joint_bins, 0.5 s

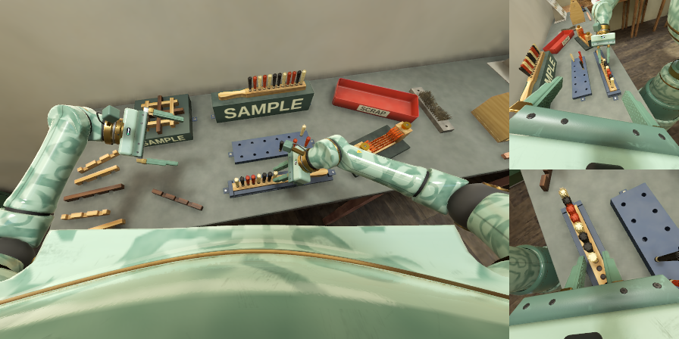R joints 33 39 -69 97 -127 54 -58, 366 -81 74, 7 59 -80, 100 -7 4, 30. L joints 9 40 -9 100 130 -94 109, 390 208 241, 8 -89 -44, -92 11 -38, 110. Torso joints 511. Camera 85 -1 678, 45 -1 -90, -1 -100 0

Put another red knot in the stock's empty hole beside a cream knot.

130 134 131 144 118 134 146 70 128 128 128 128 128 128 128 255 128
